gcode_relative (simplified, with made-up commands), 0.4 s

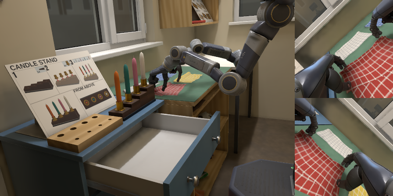R 604 -71 797, 16 1 -99, 98 9 16, 47, tips 15 16 125, 23 78 126, 6 78 125, -10 40 66, -21 39 59. L 615 128 798, 16 -3 -99, -97 21 -16, 47, tips 15 -16 124, 24 -78 125, 6 -78 125, -10 -40 66, -22 -39 59. Base. Camera 101 1282 1121, 43 -85 -29, -90 -43 -8

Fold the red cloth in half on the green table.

T1 G91 G1 X-7.1 Y1.7 Z0.4 A0.5 B-2.8 C0.0 S47.3
T2 G91 G1 X-7.2 Y-0.9 Z1.1 A-0.4 B-2.6 C0.0 S47.3
